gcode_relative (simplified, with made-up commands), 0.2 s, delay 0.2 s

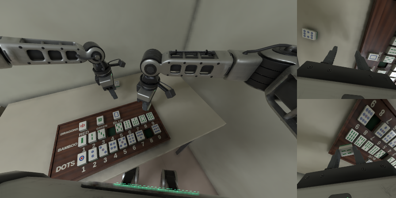R 389 36 82, 3 8 -100, -96 29 0, 39. L 458 214 72, 3 -8 -100, -92 -40 0, 56. Base. Head 5 50. Camera 117 7 445, 64 5 -77, 9 -100 0

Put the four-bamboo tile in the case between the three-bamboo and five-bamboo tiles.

T1 G91 G1 X-23.3 Y30.0 Z-0.7 A0.3 B0.1 C8.4 S29.8
T2 G91 G1 X26.3 Y8.0 Z-0.1 A0.8 B0.3 C-0.5 S55.7
